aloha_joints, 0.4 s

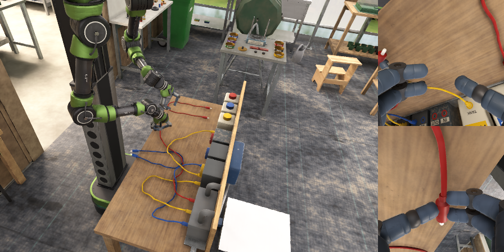R joints -49 -22 102 -11 -38 -142, 269 27 850, -10 23 -97, -92 -38 0, 7, tips 0 -11 126, 12 13 130, -12 13 131. L joints -46 -37 122 -51 -78 -68, 300 145 940, 34 -12 -93, 61 78 12, 31, tips 0 25 129, 12 -23 130, -12 -23 130. Torso joints 784. Base. Camera 650 -1029 1895, -14 73 -67, 96 26 8
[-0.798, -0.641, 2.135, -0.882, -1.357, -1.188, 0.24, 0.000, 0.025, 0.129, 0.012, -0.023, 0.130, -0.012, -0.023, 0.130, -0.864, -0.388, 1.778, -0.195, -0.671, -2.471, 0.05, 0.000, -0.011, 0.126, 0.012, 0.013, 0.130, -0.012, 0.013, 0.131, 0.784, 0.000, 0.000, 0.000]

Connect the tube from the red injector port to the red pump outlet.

[-0.799, -0.641, 2.135, -0.882, -1.358, -1.187, 0.24, 0.000, 0.024, 0.129, 0.012, -0.023, 0.131, -0.012, -0.023, 0.130, -0.871, -0.407, 1.792, -0.183, -0.667, -2.482, 0.00, 0.000, 0.002, 0.119, 0.012, 0.002, 0.123, -0.012, 0.000, 0.123, 0.784, 0.000, 0.000, 0.000]
